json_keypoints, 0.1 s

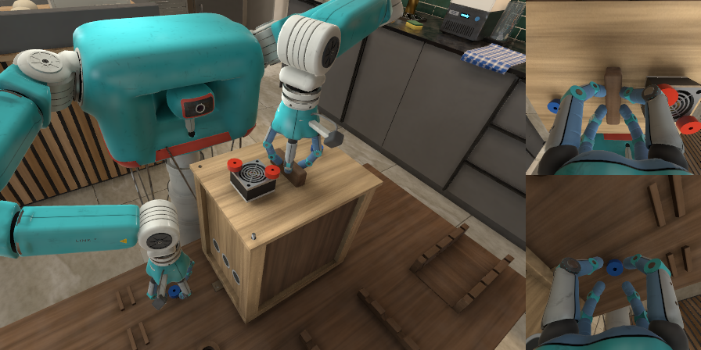R 408 -180 15, 0 0 -100, -95 -32 0, 42, tips 0 -28 123, 27 0 123, 0 28 123, -27 0 123. L 437 73 302, -1 2 -100, 73 -68 -2, 27, tips 0 19 121, 21 0 122, 0 -21 122, -20 0 122. Base. Camera 769 -221 650, -61 43 -66, 52 85 7
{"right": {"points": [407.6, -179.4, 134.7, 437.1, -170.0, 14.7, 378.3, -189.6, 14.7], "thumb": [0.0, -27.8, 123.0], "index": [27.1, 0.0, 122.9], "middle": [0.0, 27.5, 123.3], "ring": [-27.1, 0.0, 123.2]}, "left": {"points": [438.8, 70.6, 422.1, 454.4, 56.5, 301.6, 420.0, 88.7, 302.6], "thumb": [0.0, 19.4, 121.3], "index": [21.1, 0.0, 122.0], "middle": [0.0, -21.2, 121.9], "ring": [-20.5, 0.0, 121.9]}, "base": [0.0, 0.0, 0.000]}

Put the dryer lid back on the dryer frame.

{"right": {"points": [407.4, -179.3, 134.8, 437.0, -169.9, 14.8, 378.0, -189.5, 14.8], "thumb": [0.0, -27.4, 123.2], "index": [27.4, 0.0, 123.0], "middle": [0.0, 28.4, 122.6], "ring": [-26.9, 0.0, 122.9]}, "left": {"points": [438.2, 70.8, 420.6, 448.4, 61.6, 300.3, 424.9, 83.6, 301.0], "thumb": [0.5, -3.1, 108.4], "index": [-14.4, -1.0, 94.0], "middle": [2.5, 14.3, 94.9], "ring": [12.0, -1.0, 98.9]}, "base": [0.1, 0.0, 0.001]}
